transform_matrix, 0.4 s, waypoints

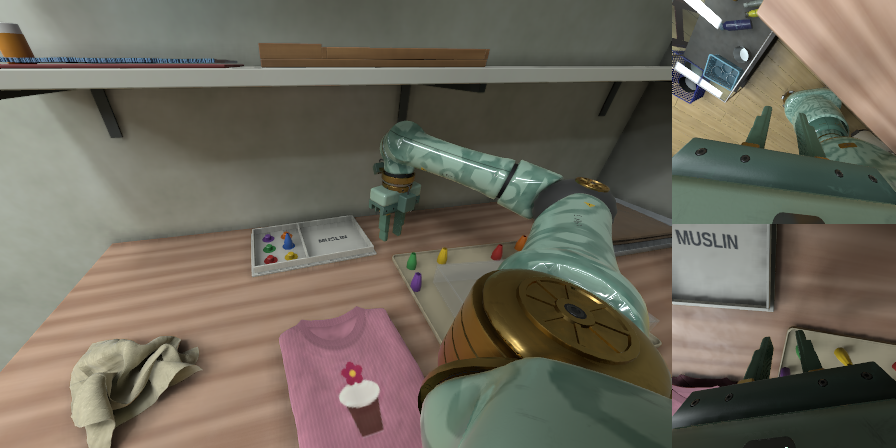R 333 -605 79, 1 0 -100, -45 -89 0, 33. L 402 199 134, 0 0 -100, -34 -94 0, 34. Base. Head -60 31. Camera 181 -78 424, 43 -74 -52, -87 -50 0
right matrix: 0.894 -0.449 0.006 0.333 -0.449 -0.894 0.002 -0.605 0.004 -0.004 -1.000 0.079; gripper: 0.033
left matrix: 0.939 -0.344 0.001 0.402 -0.344 -0.939 -0.004 0.199 0.002 0.003 -1.000 0.134; gripper: 0.034
base: 0.000 0.000 0.000
head: -1.048 0.543

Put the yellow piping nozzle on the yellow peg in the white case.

right matrix: 0.887 -0.461 0.005 0.200 -0.461 -0.887 0.004 -0.653 0.002 -0.006 -1.000 0.073; gripper: 0.036
left matrix: 0.939 -0.344 0.002 0.402 -0.344 -0.939 -0.003 0.199 0.003 0.002 -1.000 0.134
